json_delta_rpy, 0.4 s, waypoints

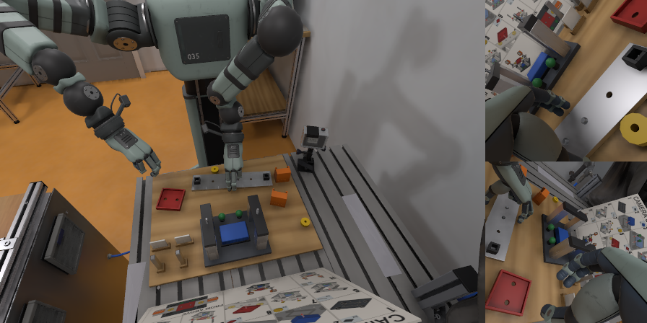R 409 -197 164, 0 -1 -100, 66 75 -1, 33, tips 13 17 104, 20 62 105, 5 63 105, -8 34 55. L 380 18 28, 3 0 -100, -99 14 -3, 71, tips 12 3 104, 19 -81 106, 5 -82 105, -8 -33 55. Base. Camera 844 -40 635, -65 13 -75, 20 98 0

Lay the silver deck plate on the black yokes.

{"right": {"position": {"x": -29.3, "y": 82.5, "z": -74.6}, "rotation": {"roll": 0.7, "pitch": 0.0, "yaw": 27.5}, "grip": 0.39, "thumb": {"thumb_x": -0.9, "thumb_y": -0.4, "thumb_z": 0.2}, "index": {"index_x": -0.2, "index_y": -0.4, "index_z": 0.1}, "middle": {"middle_x": 0.0, "middle_y": -1.3, "middle_z": 0.3}, "ring": {"ring_x": 0.0, "ring_y": -1.0, "ring_z": 0.0}}, "left": {"position": {"x": 0.1, "y": -0.2, "z": -0.1}, "thumb": {"thumb_x": 0.0, "thumb_y": 0.2, "thumb_z": 0.0}, "index": {"index_x": 0.1, "index_y": -0.1, "index_z": 0.0}, "middle": {"middle_x": 0.0, "middle_y": 0.1, "middle_z": 0.0}, "ring": {"ring_x": 0.0, "ring_y": 0.0, "ring_z": 0.1}}}
